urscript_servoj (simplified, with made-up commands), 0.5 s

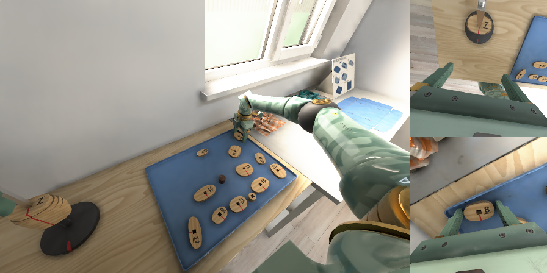R joints 93 49 -98 53 -111 86 76, 602 -473 18, 0 0 -100, -99 13 0, 74. L joints 139 59 -101 122 156 -120 103, 414 256 298, 0 0 -100, 0 -100 0, 110. Torso joints 220. Base. Head -28 42. Camera 193 -40 520, 66 -35 -67, -47 -88 0
right: servoj([1.6153, 0.8610, -1.7093, 0.9218, -1.9376, 1.5028, 1.3212])
right: rq_move(83)
left: servoj([2.4225, 1.0336, -1.7679, 2.1240, 2.7227, -2.0907, 1.7993])
left: rq_move(0)
set_torso([0.220])
set_base([0.000, 0.000, 0.0000])
set_head([-0.4899, 0.7314])

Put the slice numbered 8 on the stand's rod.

right: servoj([1.6161, 0.8546, -1.7119, 0.9121, -1.9378, 1.5096, 1.3177])
right: rq_move(108)
